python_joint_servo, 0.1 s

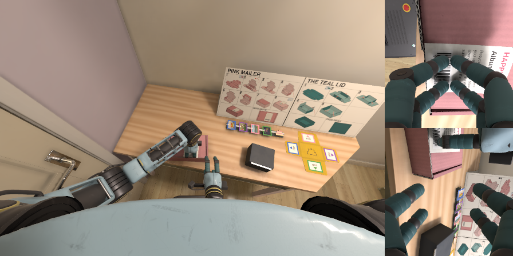R joints -33 23 -51 119 112 59 -102, 283 -78 156, 82 -3 -57, 57 -2 82, 58, tips 18 -37 132, 19 37 131, -19 37 131, -19 -37 131. L joints 19 5 -53 83 17 -89 -131, 380 7 83, 4 0 -100, 100 -3 4, 0, tips 19 9 131, 19 -7 130, -19 -7 130, -19 10 131. Torso joints 872. Base. Head 0 60. Camera 115 0 776, 50 0 -86, 0 -100 0
right.servo_j([-0.583, 0.395, -0.898, 2.081, 1.963, 1.030, -1.787])
right.gripper.move(0.058)
right.move_thumb(0.018, -0.037, 0.132)
right.move_index(0.019, 0.037, 0.131)
right.move_middle(-0.019, 0.037, 0.131)
right.move_ring(-0.019, -0.037, 0.131)
left.servo_j([0.333, 0.094, -0.929, 1.452, 0.294, -1.560, -2.278])
left.gripper.move(0.000)
left.move_thumb(0.019, 0.009, 0.131)
left.move_index(0.019, -0.007, 0.130)
left.move_middle(-0.019, -0.007, 0.130)
left.move_ring(-0.019, 0.010, 0.131)
torso.move(0.872)
base.move(0.000, 0.000, 0.000)
head.move(0.000, 1.046)

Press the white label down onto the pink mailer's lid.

right.servo_j([-0.581, 0.394, -0.896, 2.083, 1.969, 1.030, -1.793])
right.move_thumb(0.018, -0.038, 0.131)
left.servo_j([0.333, 0.088, -0.933, 1.425, 0.293, -1.542, -2.281])
left.gripper.move(0.009)
left.move_index(0.019, -0.016, 0.134)
left.move_middle(-0.019, -0.016, 0.134)
left.move_ring(-0.019, 0.009, 0.132)
